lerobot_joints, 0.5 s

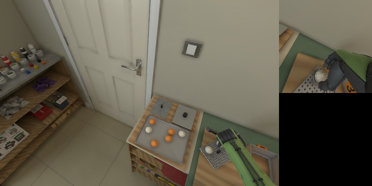R joints -6 37 79 -60 65, 389 -521 53, -8 -7 -99, 52 -85 2, 46, tips 15 17 124, 23 78 125, 6 78 125, -10 40 66. Torso joints 868. Base. Camera 128 -10 822, 67 -8 -74, -11 -99 0
{"j1.pos": -5.8, "j2.pos": 37.3, "j3.pos": 79.3, "j4.pos": -60.4, "j5.pos": 65.0, "grip.pos": 48, "thumb_x.pos": 14.5, "thumb_y.pos": 16.7, "thumb_z.pos": 124.3, "index_x.pos": 23.4, "index_y.pos": 77.6, "index_z.pos": 124.9, "middle_x.pos": 6.0, "middle_y.pos": 77.9, "middle_z.pos": 125.4, "ring_x.pos": -10.0, "ring_y.pos": 40.3, "ring_z.pos": 65.9, "t1.pos": 867.6, "forward.pos": 0.0, "left.pos": 0.0, "turn_left.pos": 0.0}

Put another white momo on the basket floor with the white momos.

{"j1.pos": -7.5, "j2.pos": 37.3, "j3.pos": 88.2, "j4.pos": -63.4, "j5.pos": 55.3, "grip.pos": 48, "thumb_x.pos": 14.7, "thumb_y.pos": 16.4, "thumb_z.pos": 124.3, "index_x.pos": 23.4, "index_y.pos": 77.8, "index_z.pos": 124.9, "middle_x.pos": 5.9, "middle_y.pos": 78.0, "middle_z.pos": 125.4, "ring_x.pos": -10.0, "ring_y.pos": 40.3, "ring_z.pos": 65.8, "t1.pos": 867.6, "forward.pos": 0.0, "left.pos": 0.0, "turn_left.pos": 0.0}
